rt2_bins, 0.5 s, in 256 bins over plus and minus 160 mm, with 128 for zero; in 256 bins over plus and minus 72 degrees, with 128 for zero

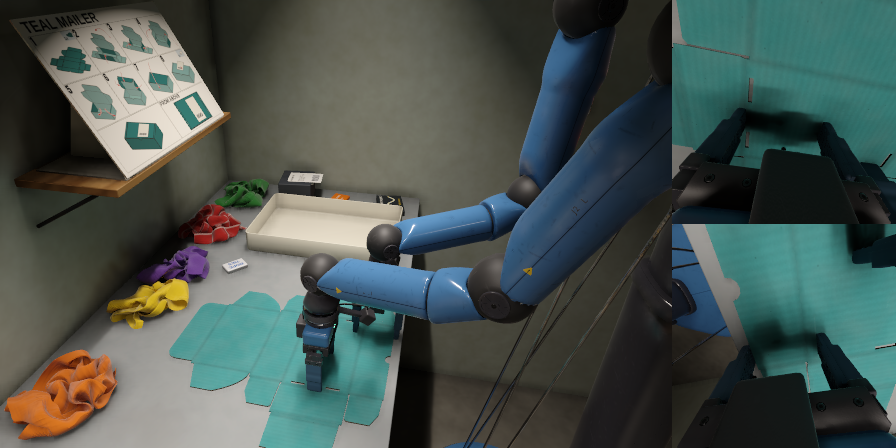R 390 -81 834, 3 0 -100, 100 -3 3, 80. L 488 53 835, 1 0 -100, -4 -100 0, 94. Base. Camera 339 738 1548, 15 -86 -48, -98 -18 1

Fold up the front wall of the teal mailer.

0 134 128 140 129 164 129 64 128 128 128 128 128 128 0 128 128 128
